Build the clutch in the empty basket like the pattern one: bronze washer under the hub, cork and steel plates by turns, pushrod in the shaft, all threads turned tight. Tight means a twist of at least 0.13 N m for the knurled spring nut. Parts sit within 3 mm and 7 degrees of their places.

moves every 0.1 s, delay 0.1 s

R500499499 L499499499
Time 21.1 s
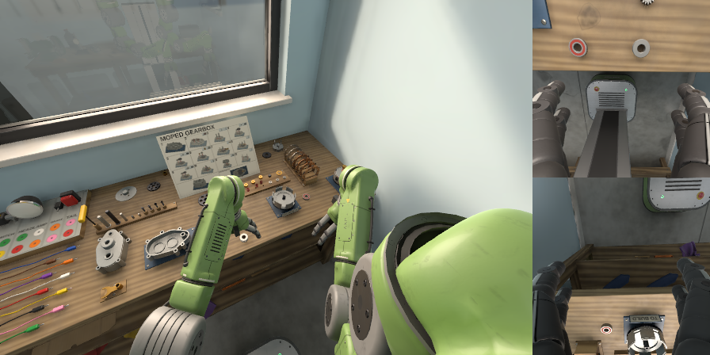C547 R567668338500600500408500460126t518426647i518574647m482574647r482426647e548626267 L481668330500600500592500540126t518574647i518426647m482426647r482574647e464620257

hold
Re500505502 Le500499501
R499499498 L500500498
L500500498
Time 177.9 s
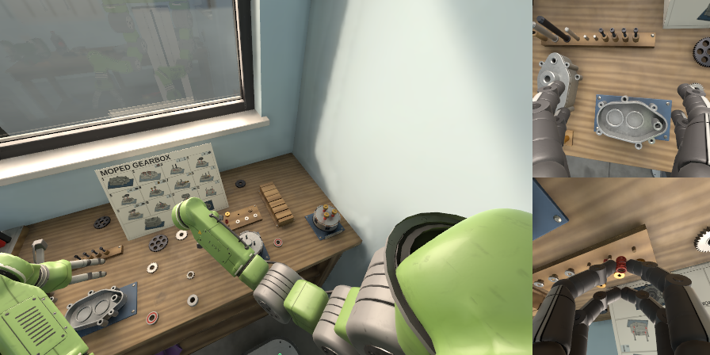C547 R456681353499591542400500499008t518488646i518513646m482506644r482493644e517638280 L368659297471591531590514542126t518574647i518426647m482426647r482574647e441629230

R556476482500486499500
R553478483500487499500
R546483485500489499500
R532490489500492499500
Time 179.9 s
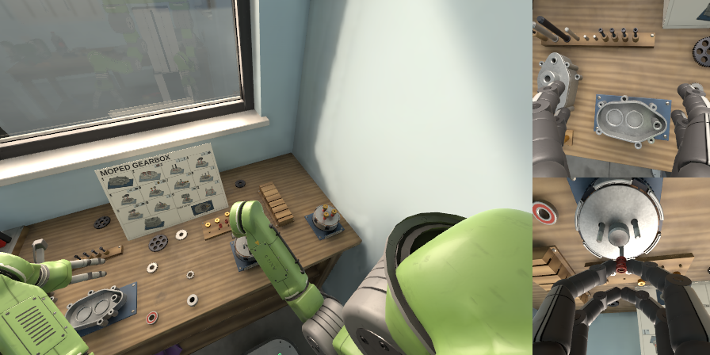C547 R487673343488591540404500472008t518488646i518513646m482506644r482493644e541643263 L367658297471591531590515542126t518574647i518426647m482426647r482574647e440629231

R501514499
R501509499
R501504499
hold
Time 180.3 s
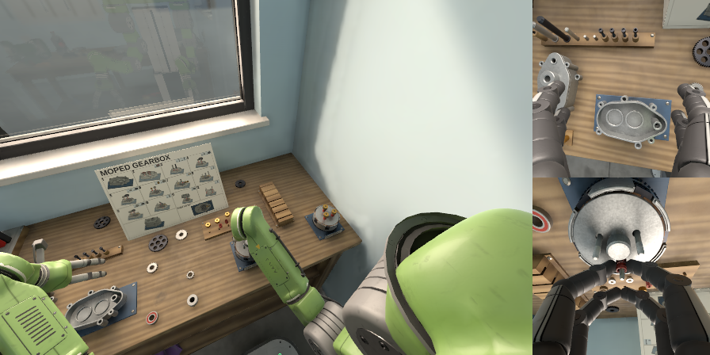C547 R487678343488591540404500472008t518488646i518513646m482506644r482493644e542644261 L367658297471591531590515542126t518574647i518426647m482426647r482574647e440629231

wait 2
Rt500505498i500494498m500497499r500503499
Rt500499500i500499500m500499500r500501500
Ri500501500m500501500r500499500
Rt500498500i500501500m500502500r500498500
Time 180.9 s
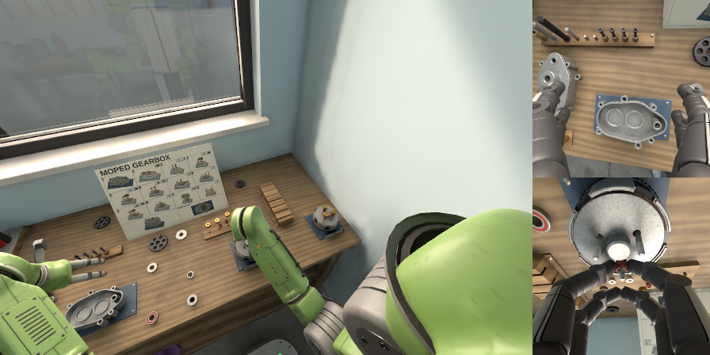C547 R487678343488591540404500472010t518488647i518513646m482506644r482493644e542644261 L367658297471591531590515542126t518574647i518426647m482426647r482574647e440629231

R500498500500499500500t500498500i500502500m500502500r500498500
R498496501500497500500t500498500i500503500m500503500r500497500
R491489508500489500500t500496500i500505500m500507501r500493501
R482484516500478500500t500496500i500503500m500508502r500492502e487492519
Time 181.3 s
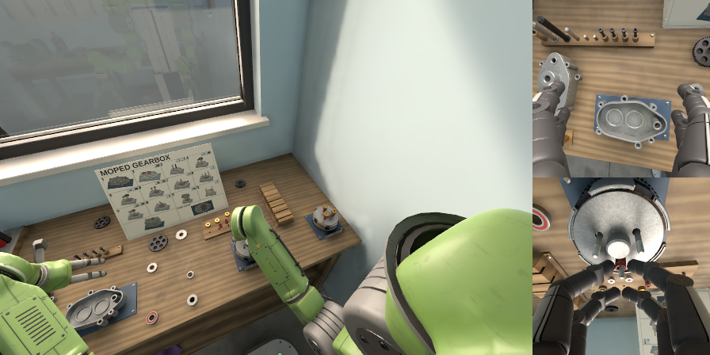C547 R487677343487591540405500470014t518485647i518515646m482508644r482491644e542644262 L367658297471591531590515542126t518574647i518426647m482426647r482574647e440629231

R470485526500464500500i500502500m500508502r500493502e480487531 Le500499500
R462491534500454500500
R461504536500452501500m500503501
R464517533500456501500
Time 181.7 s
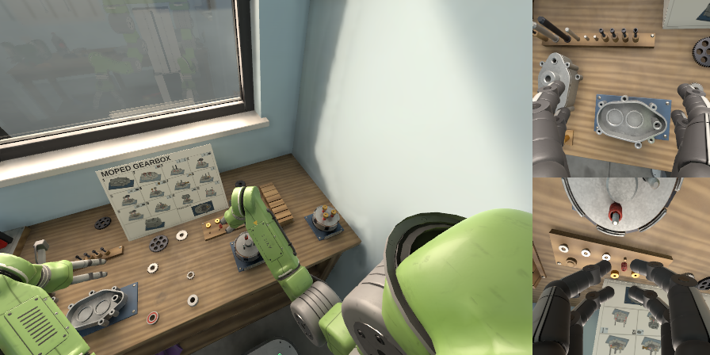C547 R474673354471591530429500430021t518481647i518519646m482517646r482483646e534641275 L367660298471591531590515542126t518574647i518426647m482426647r482574647e440630231

R475522523500468501500r500499500
R485522513501480501500m500501500
R492520506501487501500
R496512502
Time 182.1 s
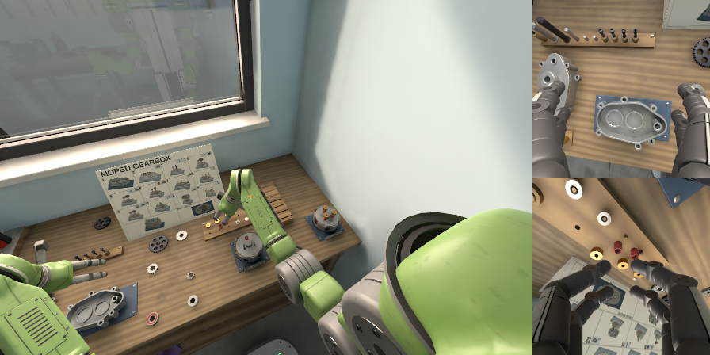C547 R463681363460591512470500405022t518481647i518519646m482518647r482482646e527636289 L368660297471591531590515542126t518574647i518426647m482426647r482574647e441630230

R499505500500498501500
Re499513503 Le499499501
R501501500500500500500
hold
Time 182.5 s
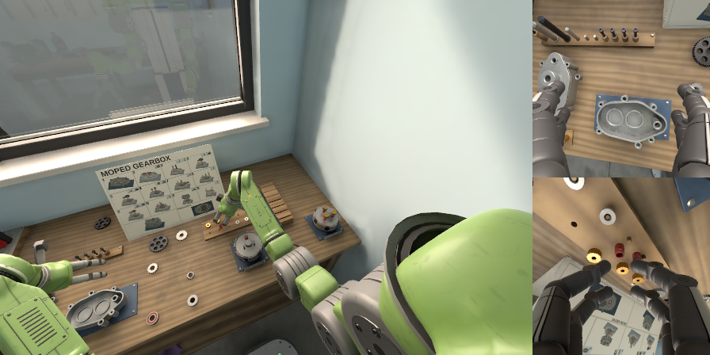C547 R461684365459591510476500403022t518481647i518519646m482519647r482481646e525639293 L367658297471591531590515542126t518574647i518426647m482426647r482574647e440628231

hold
hold
R501503499
R501508499
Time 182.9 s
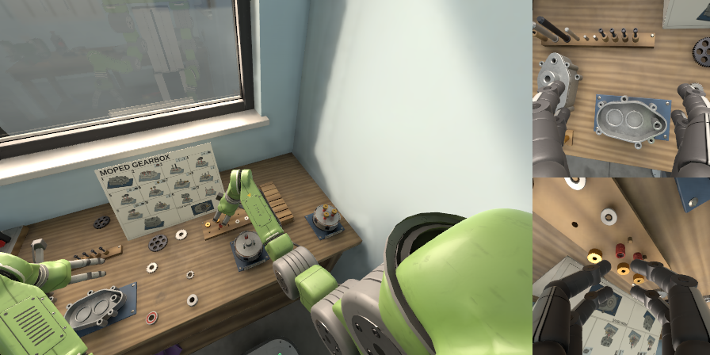C547 R461683365459591510476500403022t518481647i518519646m482519647r482481646e525639292 L367658297471591531590515542126t518574647i518426647m482426647r482574647e440628230

R501513500
R501514500
R501510500
R501505499
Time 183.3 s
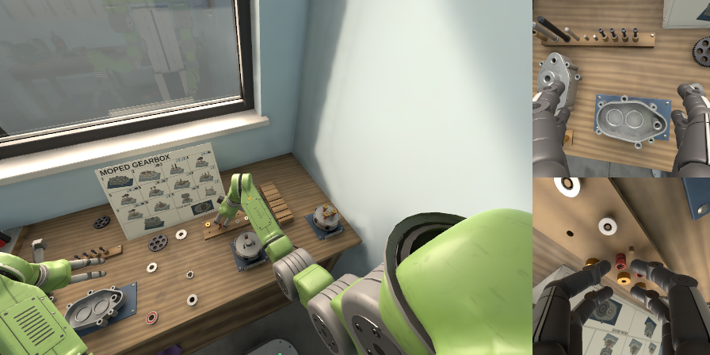C547 R461689365459591509476499403022t518481647i518519646m482519647r482481646e525642292 L367658297471591531590515542126t518574647i518426647m482426647r482574647e440628230

hold
Re500507500
hold
hold
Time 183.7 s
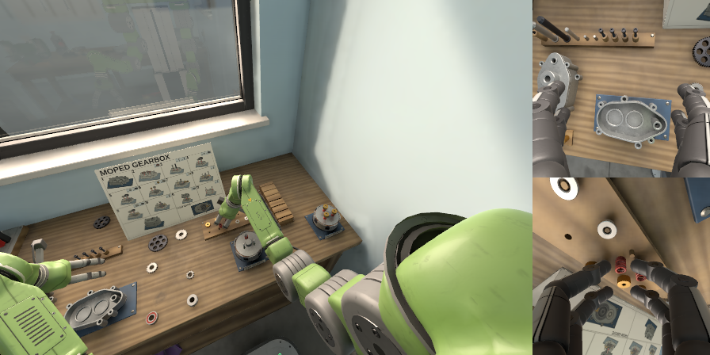C547 R461690365459591510476500403022t518481647i518519646m482519647r482481646e526643292 L367658297471591531590515542126t518574647i518426647m482426647r482574647e440628230

Rt500502500i500498500m500498500r500502500
Rt500505500i500495500m500495500r500505500
Rt500505500
Rt500505500i500495500m500495500r500505500
Rt500501500i500499500m500498500r500501500
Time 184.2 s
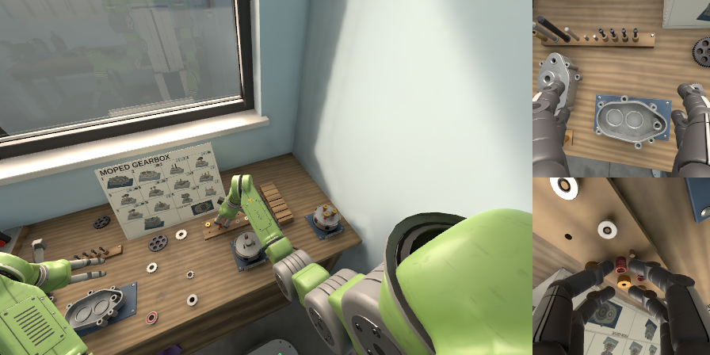C547 R461690365459591510476500403014t518485647i518515647m482515647r482485647e526643292 L367658297471591531590515542126t518574647i518426647m482426647r482574647e440628230

Rt500505498i500494498m500494498r500506498
Rt500508497i500489496m500490496r500510496
Rt500509496i500487494m500488495r500512495
hold
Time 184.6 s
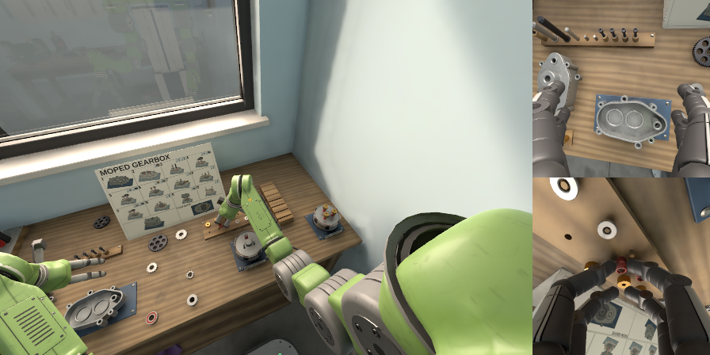C547 R461690365459591510476500403009t518488646i518513646m482509645r482491645e526643292 L367658297471591531590515542126t518574647i518426647m482426647r482574647e440628230

R501495499t500509497i500487495
R501490499r500507497
R504480494500496500500
R508471487500490500500
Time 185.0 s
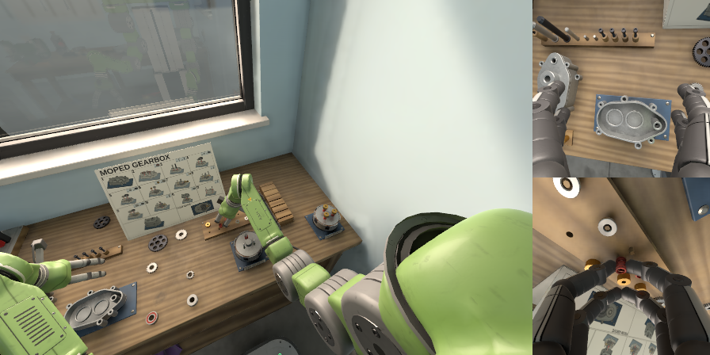C547 R462687364459591509477500403008t518488647i518513646m482506644r482494644e526643292 L367658297471591531590515542126t518574647i518426647m482426647r482574647e440628230

R515463476500481500500
R521459466499472500500t500508496r500505498
R527464458499464500500
R530473453499460500500i500488496m500495498
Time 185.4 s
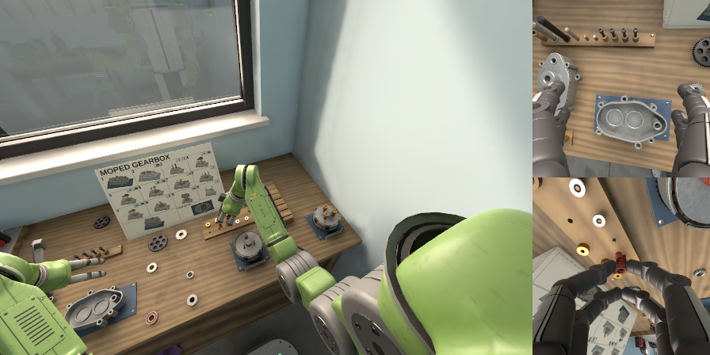C547 R467674355458591499501500400008t518488647i518513646m482506644r482494644e528642291 L368658297471591531590515542126t518574647i518426647m482426647r482574647e440628230

R529486455499462500500m500494498r500506498
R525495460499466500500i500487495
R523500464499469500500t500509496r500506497
R518502471499475500500
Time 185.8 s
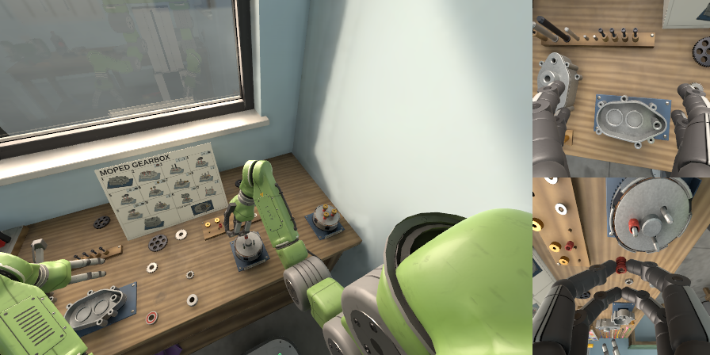C547 R478667337464591479551500414008t518488646i518513646m482506644r482494644e532638285 L367658297471591531590515542126t518574647i518426647m482426647r482574647e440628231

R513503479499483499500m500494497r500506497
R507503489499491499500
hold
hold
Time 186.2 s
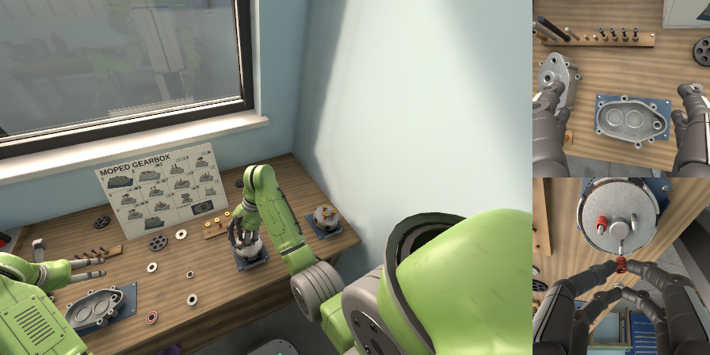C547 R484668328471591469572499431008t518488646i518513646m482506644r482494644e535630280 L367658297471591531590515542126t518574647i518426647m482426647r482574647e440628231

hold
R501500499
R501502499e500497500
R502505500e500498501
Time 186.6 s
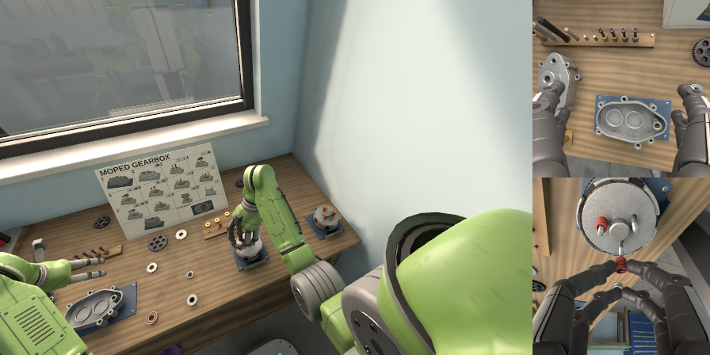C547 R484668327471591469572499431008t518488646i518513646m482506644r482494644e535630280 L367658297471591531590515542126t518574647i518426647m482426647r482574647e440628230

R502508500e500502501
R501513500e500506500
R500515500
R500515499
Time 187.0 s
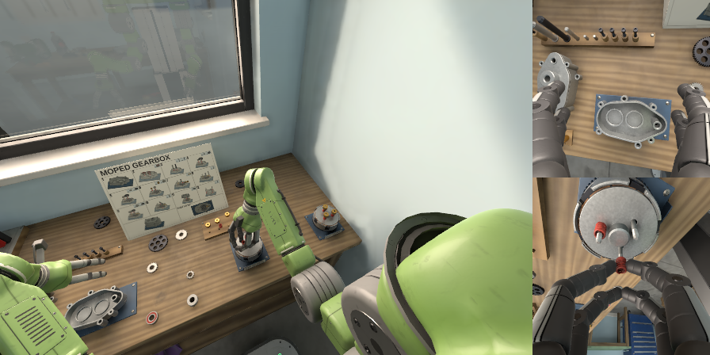C547 R484672328472590468572499431008t518488646i518513646m482506644r482494644e535631280 L367658297471591531590515542126t518574647i518426647m482426647r482574647e440628231

R501513499
R501507499
hold
hold
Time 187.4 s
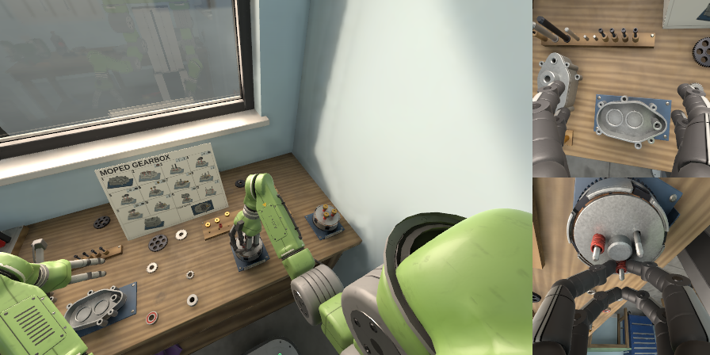C547 R484677328471590468572499431008t518488646i518513646m482506644r482494644e535634279 L367658297471591531590515542126t518574647i518426647m482426647r482574647e440628231

hold
Rt500504499i500493498m500497499r500503499
Rt500499500i500499500m500499500r500501500
Ri500501500m500501500r500499500
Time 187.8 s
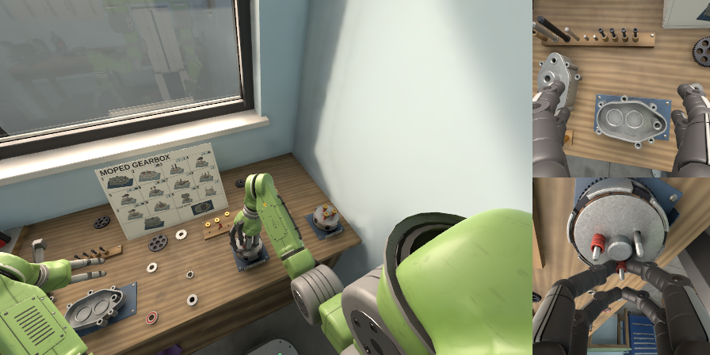C547 R484677328471591469572499431009t518488646i518513646m482506644r482494644e535634279 L367658297471591531590515542126t518574647i518426647m482426647r482574647e440628231

Rt500499500i500502500m500502500r500498500
R501498499t500499500i500502500m500502500r500498500
R501495499t500497500i500503500m500503500r500497500
R501488500500501500500t500495500i500504500m500507501r500493501
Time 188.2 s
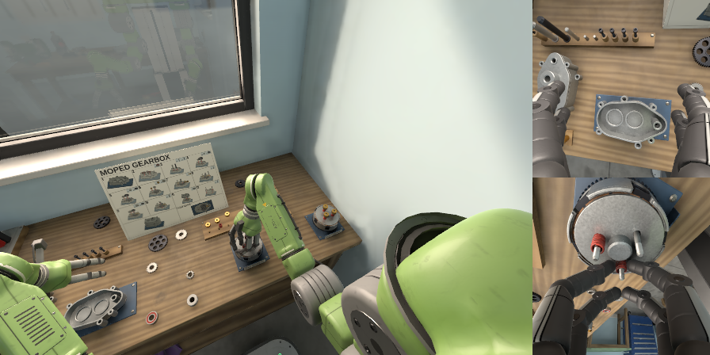C547 R484677328471591469572499431013t518486647i518515647m482509645r482492644e535633279 L367658297471591531590515542126t518574647i518426647m482426647r482574647e440628231

R499481501500504500500m500508502r500492502
R494480505500515499500m500507502r500493502
R490484511501527498500m500505501r500495501
R484491517501540497500
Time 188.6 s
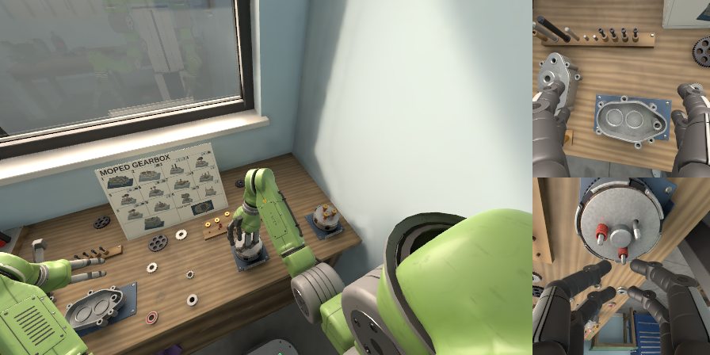C547 R483671329469591472565498424021t518481647i518519647m482516646r482484646e535632279 L367658297471591531590515542126t518574647i518426647m482426647r482574647e440628231

R480496522501550497500
R479499524501555497500r500499500
R479500525501557497500
R480501525500558497500
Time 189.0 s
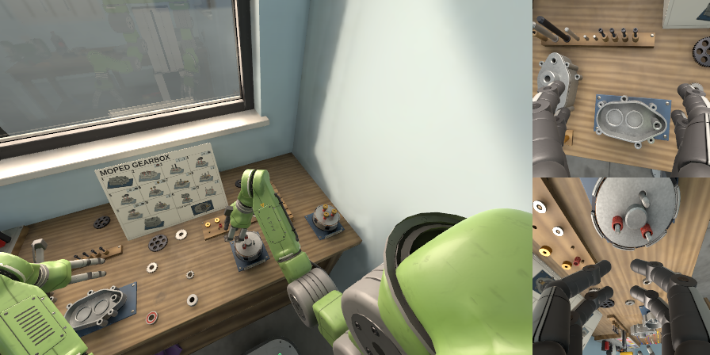C547 R475669339463593497504498400022t518481647i518519647m482519646r482482646e533641279 L367658297471591531590515542126t518574647i518426647m482426647r482574647e440628231

R481502525499558497500
R482508525498557497500
R483514525498557497500
R485520524497558497500
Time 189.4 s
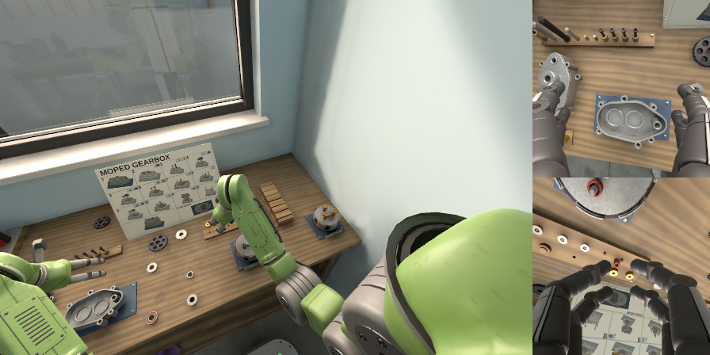C547 R467670351476595522429498430022t518481647i518519647m482519646r482481646e526642282 L367658297471591531590515542126t518574647i518426647m482426647r482574647e440628231

R486523523497557498500
R488523519498549499500
R491521514498539500500
R496515507499524500500
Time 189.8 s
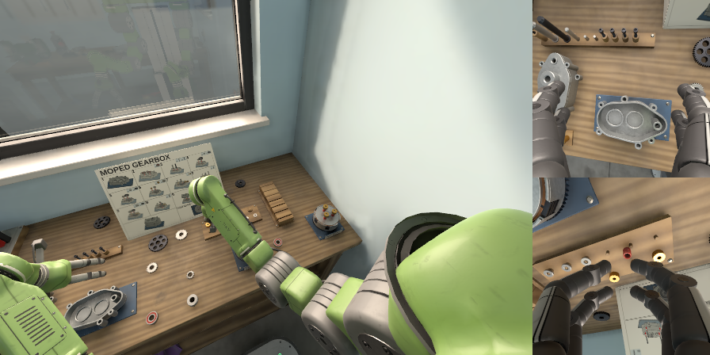C547 R461680360500596527400500501022t518481647i518519647m482519646r482481646e514638290 L368658297471591531590515542126t518574647i518426647m482426647r482574647e441628230

R500508502500511500500
R502503499500504501500
R502500499
hold
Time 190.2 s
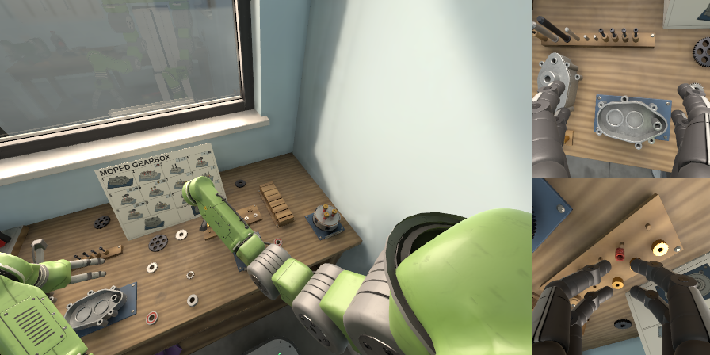C547 R460684362506597525403500524022t518481647i518519647m482519646r482481646e510636292 L368658297471591531590515542126t518574647i518426647m482426647r482574647e441628230

hold
R501503500
R501508500
R501512500
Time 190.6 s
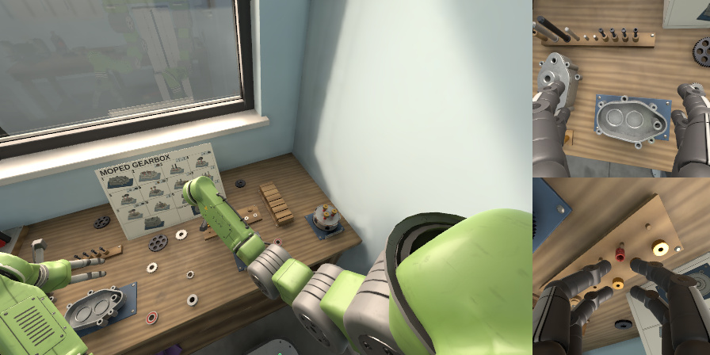C547 R460685363506597525403499524022t518481647i518519647m482519646r482481646e510636293 L368658297471591531590515542126t518574647i518426647m482426647r482574647e441628230

R501514500
R501510500
R502505499
hold
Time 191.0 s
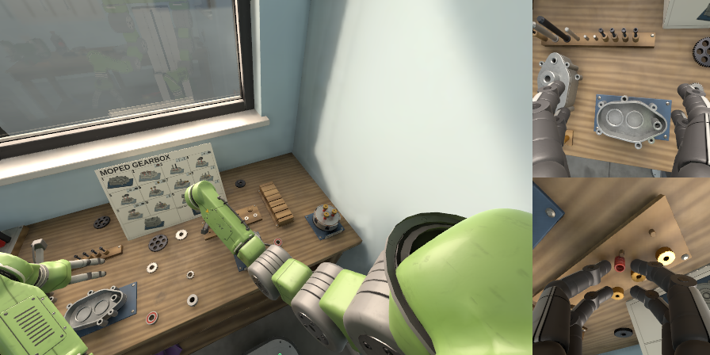C547 R460690363506597525403500524022t518481647i518519647m482519646r482481646e511637292 L368658297471591531590515542126t518574647i518426647m482426647r482574647e441628230

R501500499
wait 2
Rt500503500i500496500m500498500r500502500
Rt500505500i500494500m500495500r500504500
Rt500505500i500494500r500504500
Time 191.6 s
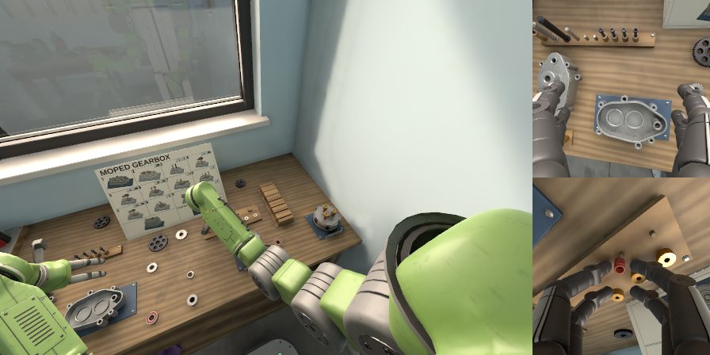C547 R460690363506597525403499524018t518483647i518517647m482518646r482482646e511637292 L368658297471591531590515542126t518574647i518426647m482426647r482574647e441628230

Rt500505500i500495499m500495500r500504500
Rm500496500r500504500
Rt500503499i500495498m500497499r500503499
Rt500505497i500490496m500493497r500507497
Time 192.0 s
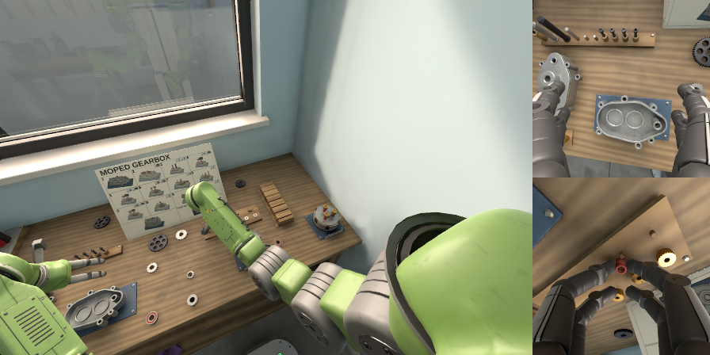C547 R460690363506597525403499524011t518487647i518513647m482512646r482487646e511637292 L368658297471591531590515542126t518574647i518426647m482426647r482574647e441628230

Rt500509496i500485494m500489495r500511495
Ri500486494m500491496r500509496
R501495500t500510496m500494497
R503489499r500505498
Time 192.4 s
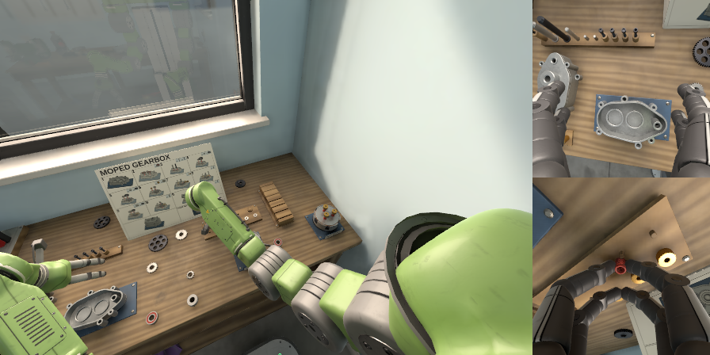C547 R460690363506597525403500524008t518487646i518512646m482506644r482493643e511637292 L368658297471591531590515542126t518574647i518426647m482426647r482574647e441628230

R508479495500505500500i500486495
R515471490500513500500
R526463483500524500500
R536461476500533499500
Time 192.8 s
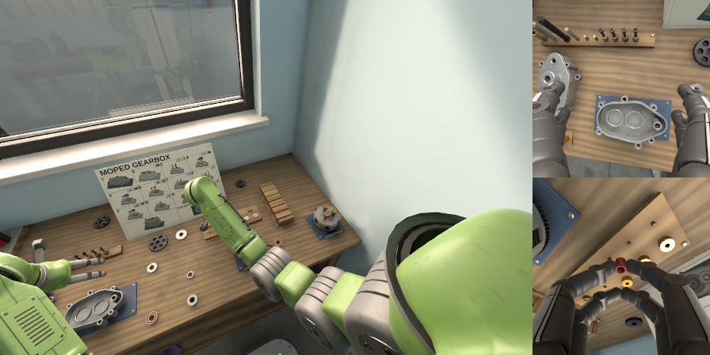C547 R464681360509597525407499536008t518488646i518512647m482506643r482493643e512637291 L368658297471591531590515542126t518574647i518426647m482426647r482574647e441628230

R542466471500538499500
R543475470499541500500
R542486469499542500500
R542494470499541499500
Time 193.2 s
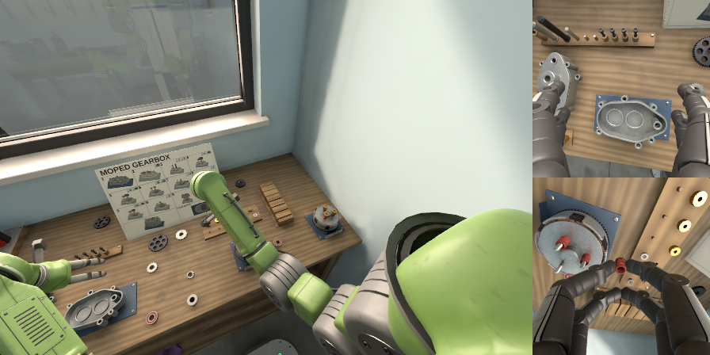C547 R481668348519597517439498579008t518488646i518512647m482506643r482493643e518636286 L367658297471591531590514542126t518574647i518426647m482426647r482574647e440628231

R542499469499540499500
R536501473499535499500
R528503478499528499500
R517504487499517499500
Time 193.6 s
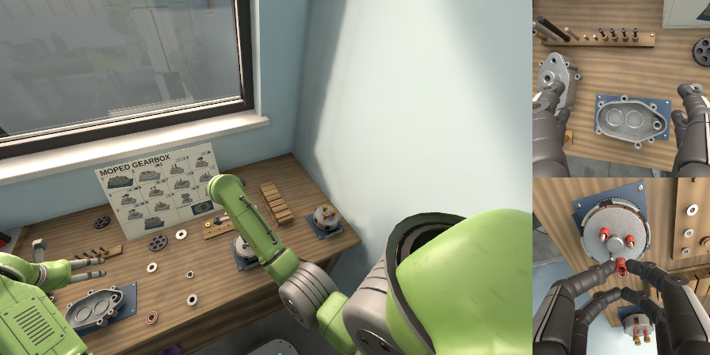C547 R496668336525597504487499599008t518488646i518512647m482506643r482493643e528627277 L367658297471591531590515542126t518574647i518426647m482426647r482574647e440628231

R507503495
hold
hold
hold
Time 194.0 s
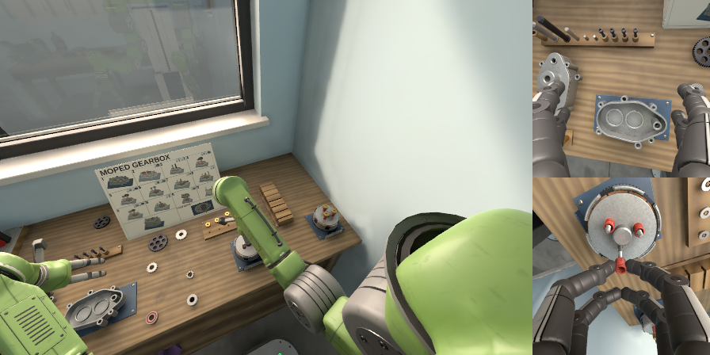C547 R499669334526597501497500600008t518488646i518512647m482506643r482493643e531625275 L367658297471591531590515542126t518574647i518426647m482426647r482574647e440628231

hold
R502501499e501498499
R502502499e501498499
R501505499e500501499
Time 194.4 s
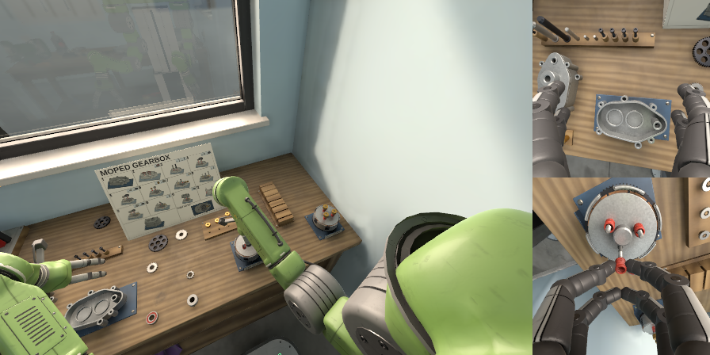C547 R499670334526597501497500600008t518488646i518512647m482506643r482493643e531626275 L367659297471591531590515542126t518574647i518426647m482426647r482574647e440628231

R501509499e500505500
R500513500e500507500
R501516500
R501515499
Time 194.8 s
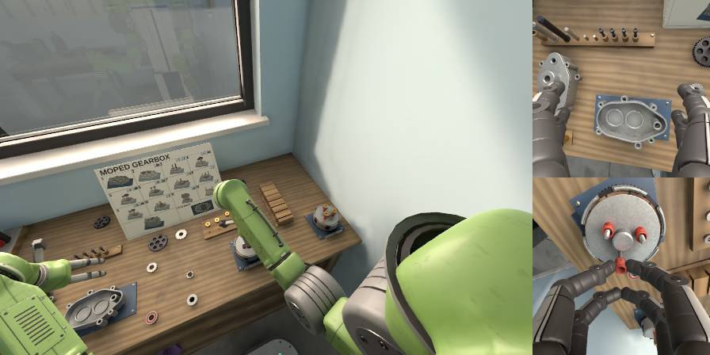C547 R499673334526597501497500600008t518488646i518512647m482506643r482493643e531626275 L367658297471591531590515542126t518574647i518426647m482426647r482574647e440628231

R501511499
R501506499
hold
hold
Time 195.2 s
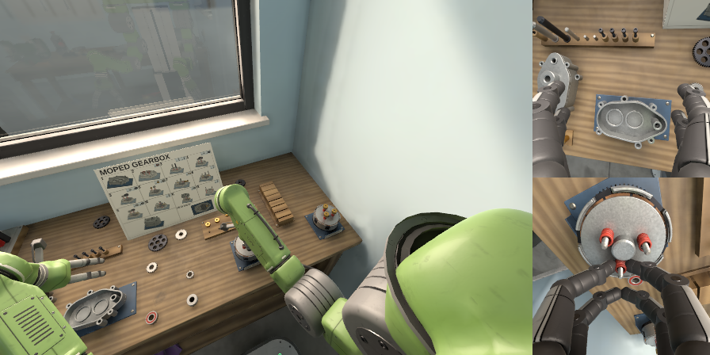C547 R499677334526597501497500600008t518488646i518512647m482506643r482493643e531629274 L367658297471591531590515542126t518574647i518426647m482426647r482574647e440628231

Rt500507498i500489496m500496499r500504499
Rt500502500i500496499m500499500r500501500
Rt500499500i500501500m500501500r500499500
Ri500501500
R501497500t500499499i500502499m500502499r500498499
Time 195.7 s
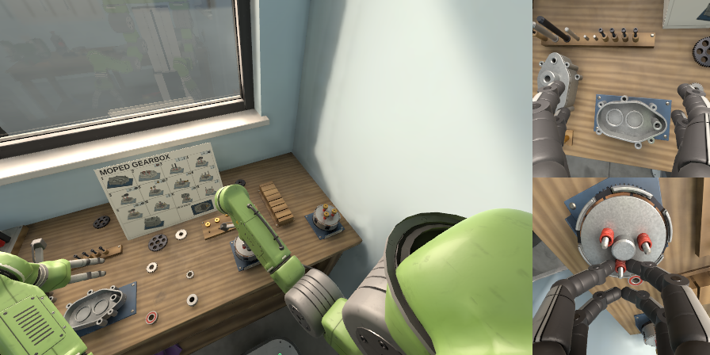C547 R499677334526597501497500600010t518486647i518513647m482507644r482493644e531629274 L367658297471591531590515542126t518574647i518426647m482426647r482574647e440628231

R501494500t500498500i500502500m500503500r500497500
R501484499t500496500i500503500m500504500r500497500
R500475499t500497500i500504500m500504501r500497501
R500474499m500506502r500495502
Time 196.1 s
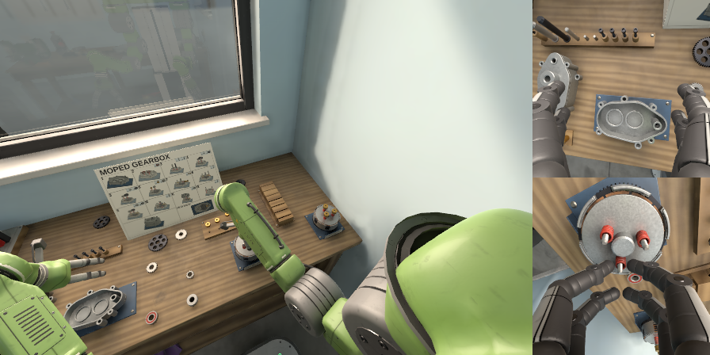C547 R499674334526597501497500600015t518484647i518515647m482509644r482490644e531628274 L367658297471591531590515542126t518574647i518426647m482426647r482574647e440628231

R501479499m500506502r500494502
R501487499m500505502r500495502
R501495500500501500500
Rm500502501r500498501
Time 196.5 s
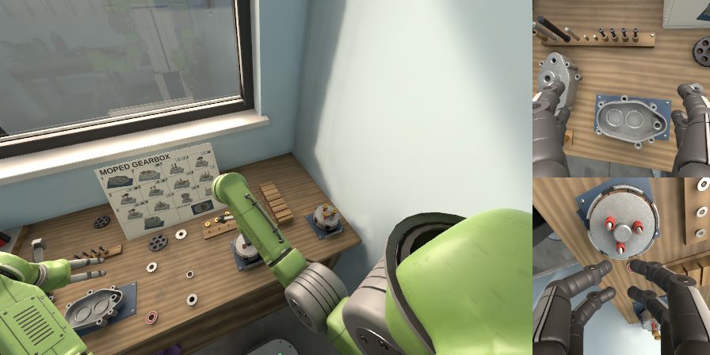C547 R499666334526597501497500600020t518482646i518518647m482516646r482484646e531621275 L367658297471591531590515542126t518574647i518426647m482426647r482574647e440628231

hold
R501500499t500499500
Rt500492503i500508502m500509503r500491503
Rt500477505i500526505m500527505r500473505
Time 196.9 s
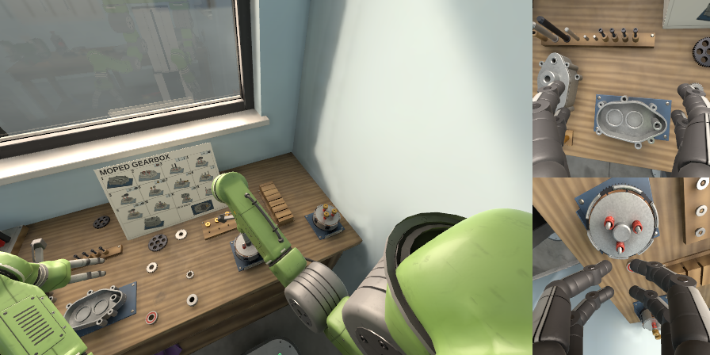C547 R499666334526597501498500600021t518482647i518518647m482518647r482482647e531621275 L367658297471591531590515542126t518574647i518426647m482426647r482574647e440628231

Rt500459503i500544502m500541502r500459502
Rt500456498i500543498m500546497r500456498
Ri500531495r500468495
Rt500483496i500516496m500517496r500482496
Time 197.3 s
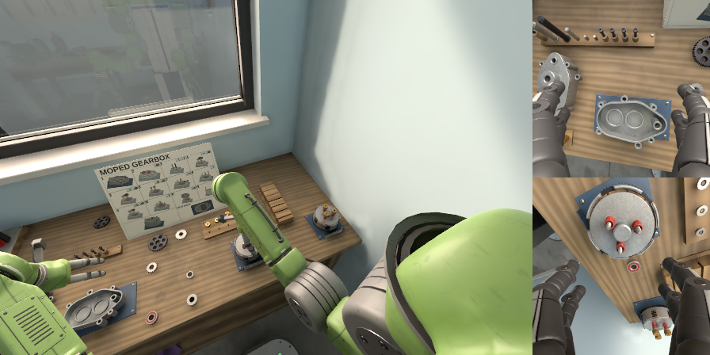C547 R499666334526597501498500600112t518436650i518563650m482563650r482437650e531621275 L367658297471591531590515542126t518574647i518426647m482426647r482574647e440628231

Rm500506498
Rt500496498
R501499499t500504500i500498500m500498500r500502500
R500497500500499500500t500510500i500492500m500492500r500508500
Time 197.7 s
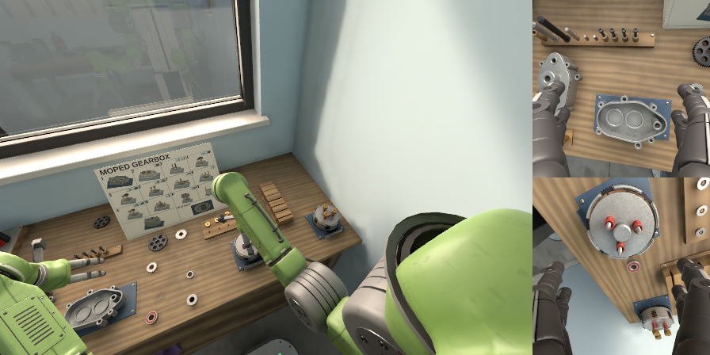C547 R499666334526597501498500600126t518425647i518573647m482573647r482426647e531621275 L367658297471591531590515542126t518574647i518426647m482426647r482574647e440628231

R499494503t500513500i500489500m500489500r500511500
R496493508500497501500t500510499i500490499m500489499r500510499
R493495513500496502500t500507499i500490499m500490499r500510499
R491497516500495502500t500505500i500490500m500489500r500511500
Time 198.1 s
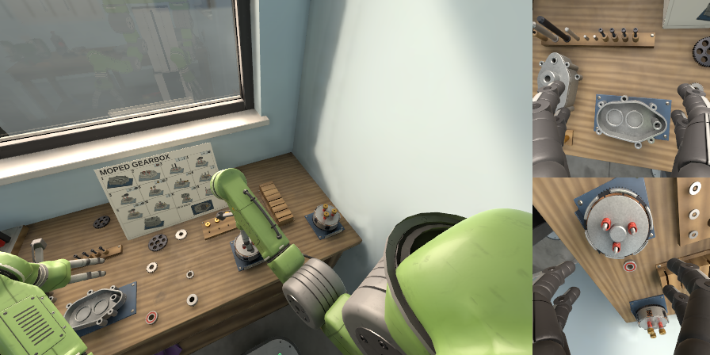C547 R498664336525597501495500600105t518439647i518561647m482560647r482439647e530620276 L367658297471591531590515542126t518574647i518426647m482426647r482574647e440628231

R491499518500494502500t500505500i500489500m500488500r500512500e491498513
R490499518500494502500t500506500i500488500m500488499r500512500e492496513
R490500518500494503500t500507500i500489496m500488494r500511496e491497514
R490499518501494503500t500508500i500488491m500487488r500512490
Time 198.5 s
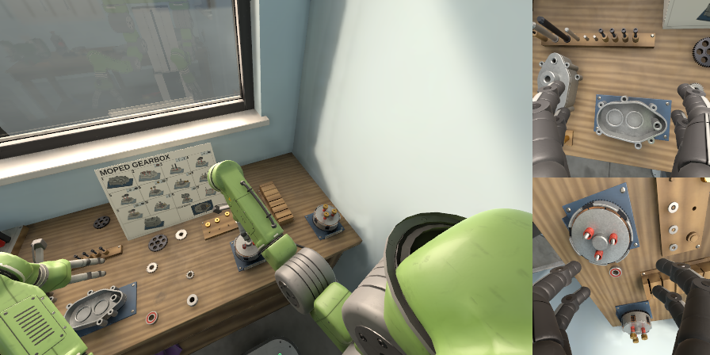C547 R493664344523597503487500599084t518447647i518547647m482546646r482453647e526619282 L367658297471591531590515542126t518574647i518426647m482426647r482574647e440628231

R490500518501494503500t500509500i500487485m500487486r500513485
R491502517500494502500t500509496i500489488m500489490r500511488
R492505516500495502500t500509492i500490493m500490495r500510493
R493510513500495502500t500509489i500490498m500491499r500510498
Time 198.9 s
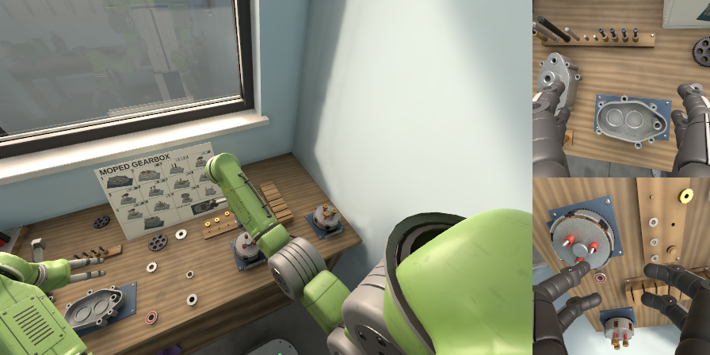C547 R489664352519598504478500598056t518458644i518531632m482529631r482470632e522619288 L367657297471591531590515542126t518574647i518426647m482426647r482574647e440628231

R494514511500496502500t500511488i500494499m500495499r500505499
R495517510500496502500t500510492i500495500m500496500r500505500
R495517509500497502500t500508496m500498500
R495517509500497502500t500508499i500498500
